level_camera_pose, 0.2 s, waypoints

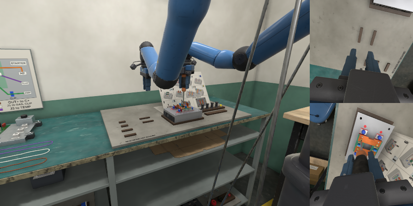R 171 157 878, 0 100 0, -81 0 59, 30. L -49 169 893, -2 100 7, 43 7 -90, 24. Base. Camera 386, 0 28 96, 100 1 0
R543539469500600500419500559030 L488542473498600507543507410024 B500500500

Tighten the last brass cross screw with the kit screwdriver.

R543540470500600500439500579020
